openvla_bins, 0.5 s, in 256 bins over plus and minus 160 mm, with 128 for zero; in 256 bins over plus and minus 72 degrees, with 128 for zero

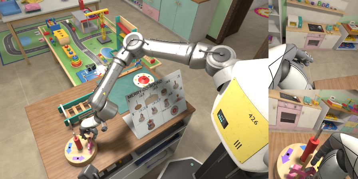R -242 261 951, -5 81 58, -100 -8 2, 14, tips 15 29 134, 16 72 135, 7 47 78, -11 44 71. L -149 225 400, -26 -6 96, 78 -60 17, 104, tips 9 10 133, 25 -112 135, 7 -113 135, -11 -113 131. Base. Camera 1009, 3 -68 -73

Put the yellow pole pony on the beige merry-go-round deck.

129 114 115 128 128 128 34 128 128 128 128 128 128 128 128 129 128 128 128 128 128 128 128 128 128 255 128 128 128 128 128 128 128 128 128 128 128 128 128 128 128
